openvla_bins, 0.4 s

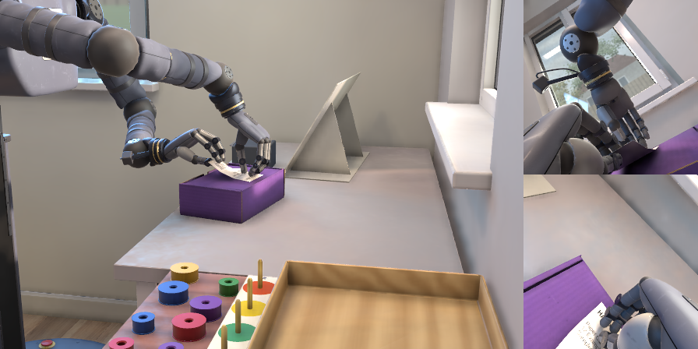R -31 -13 1515, -18 95 24, 98 19 -3, 3, tips 15 38 124, 21 56 126, 4 56 125, -13 56 122, -27 59 109. L -107 -33 1536, 82 54 -21, -46 83 31, 0, tips 15 -42 124, 21 -53 125, 4 -55 125, -12 -49 121, -28 -50 109. Base. Camera 436, 0 -97 -24

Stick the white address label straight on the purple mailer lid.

128 135 130 128 128 128 8 128 128 128 128 128 128 128 128 128 128 128 128 128 128 128 128 128 128 128 128 128 0 128 128 128 128 128 128 128 128 128 128 128 128 128 128 128 128 128 128
